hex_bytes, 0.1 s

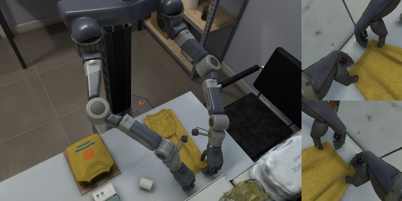R 221 1053 353, 5 99 12, 77 4 -64, 41, tips 15 19 124, 21 74 125, 4 75 125, -12 75 121, -28 77 109. L 322 1053 414, -12 99 2, -10 -3 99, 40, tips 15 -19 125, 21 -74 126, 4 -74 125, -13 -75 122, -27 -77 109. Base. Camera 1070, 6 80 59, 100 -7 0

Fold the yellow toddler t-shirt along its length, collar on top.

8007FD81080080080093380080080080080080080080080080080080080080080080180080D80080080094E800800800800800800800800800800800800800800800800800800
